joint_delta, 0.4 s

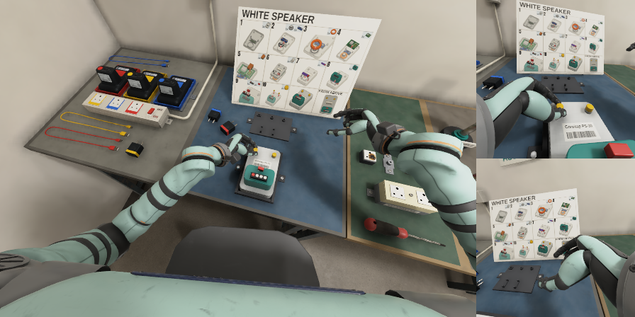R joints 7 53 -4 133 55 -63 103, 461 -230 152, 33 72 -62, 91 -42 0, 33, tips 13 8 105, 13 70 105, 5 37 62. L joints 18 20 -36 120 32 -63 90, 422 -22 52, 4 -77 -63, -100 -5 -1, 2, tips 13 -30 105, 13 -52 106, 6 -37 55. Torso joints 234. Base. Head 4 54. Camera 133 4 539, 47 4 -88, 7 -100 -1

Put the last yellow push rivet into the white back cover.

R500500500500500500500501t500500500i500500500m500500499 L498500499496497507497499t501494498i501507498m500500500 B500500500
